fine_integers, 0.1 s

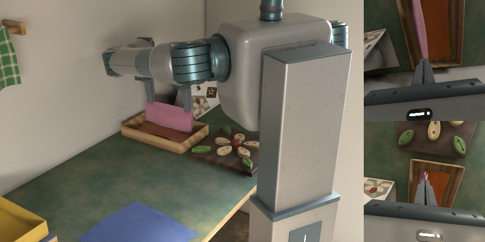R 598 14 136, 5 -7 -100, -50 86 -9, 2. L 771 117 135, 5 -7 -100, -50 86 -8, 2. Base. Camera -961 730 890, 83 -36 -43, -41 -91 -2
59809,1409,13638,-8162,30042,-1310,244,77139,11686,13533,-8173,30013,-1241,244,0,0,0

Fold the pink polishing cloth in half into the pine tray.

58599,3358,11536,-7998,29935,-2150,0,75952,13636,11501,-8143,29871,-2214,0,0,-6,-2
